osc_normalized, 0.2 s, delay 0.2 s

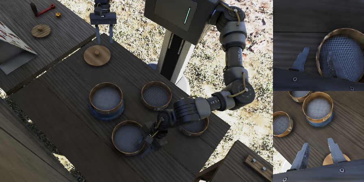R 497 -133 1058, 38 39 -84, 72 -70 0, 44. L 735 270 868, 54 -17 -82, -30 -95 0, 44. Camera 984 360 1763, -45 -27 -85, -61 79 7

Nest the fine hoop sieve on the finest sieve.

[0.000, 0.000, 0.000, 0.000, 0.000, 0.000, 0.20, 0.010, -0.004, -0.017, 0.000, 0.000, 0.000, 0.93]
